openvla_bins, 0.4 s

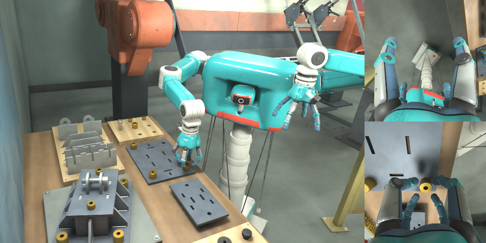R 16 151 1071, -8 90 43, 95 21 -24, 40, tips 0 -26 123, 26 0 123, 0 27 123, -27 0 123. L 374 -4 946, -7 90 42, -68 27 -68, 126, tips 0 73 123, 73 0 123, 0 -73 123, -73 0 123. Base. Camera 616, 7 -90 -43

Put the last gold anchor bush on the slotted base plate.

98 90 154 128 128 127 81 128 128 128 128 128 128 128 128 128 128 128 128 128 128 128 128 128 128 255 128 128 128 128 128 128 128 128 128 128 128 128 128 128 128
